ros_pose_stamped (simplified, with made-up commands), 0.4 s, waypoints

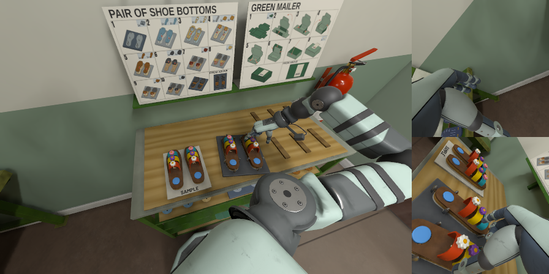R 248 -464 999, 2 0 -100, 79 62 2, 55, tips 13 -6 104, 13 87 104, 5 37 62, -9 34 55. L 448 356 1106, 0 0 -100, -100 0 0, 81, tips 13 10 103, 18 -89 104, 3 -89 105, -11 -90 102. Base. Head -41 49. Camera 110 -53 1454, 49 -43 -76, -66 -75 0
right_pose: {position: {x: 0.2475, y: -0.4644, z: 0.9987}, orientation: {x: 0.437, y: 0.900, z: 0.005, w: 0.007}}
right_gripper: {position: 0.0550}
right_thumb: {thumb_x: 0.0126, thumb_y: -0.0059, thumb_z: 0.1042}
right_index: {index_x: 0.0127, index_y: 0.0868, index_z: 0.1042}
right_middle: {middle_x: 0.0050, middle_y: 0.0367, middle_z: 0.0620}
right_ring: {ring_x: -0.0086, ring_y: 0.0339, ring_z: 0.0553}
left_pose: {position: {x: 0.4484, y: 0.3559, z: 1.1061}, orientation: {x: 0.707, y: -0.707, z: -0.001, w: 0.001}}
left_gripper: {position: 0.0806}
left_thumb: {thumb_x: 0.0126, thumb_y: 0.0103, thumb_z: 0.1033}
left_index: {index_x: 0.0178, index_y: -0.0890, index_z: 0.1043}
left_middle: {middle_x: 0.0034, middle_y: -0.0895, middle_z: 0.1053}
left_ring: {ring_x: -0.0106, ring_y: -0.0901, ring_z: 0.1021}
base: {forward: 0.0000, left: 0.0000, turn_left: 0.000}
head: {pan: -0.719, tilt: 0.859}

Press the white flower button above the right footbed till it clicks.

right_pose: {position: {x: 0.2492, y: -0.4624, z: 1.0044}, orientation: {x: 0.426, y: 0.904, z: 0.006, w: 0.006}}
right_gripper: {position: 0.0319}
right_thumb: {thumb_x: 0.0126, thumb_y: 0.0116, thumb_z: 0.1045}
right_index: {index_x: 0.0127, index_y: 0.0709, index_z: 0.1049}
right_middle: {middle_x: 0.0050, middle_y: 0.0367, middle_z: 0.0618}
right_ring: {ring_x: -0.0087, ring_y: 0.0338, ring_z: 0.0545}
left_pose: {position: {x: 0.4483, y: 0.3560, z: 1.1061}, orientation: {x: 0.707, y: -0.707, z: 0.000, w: 0.001}}
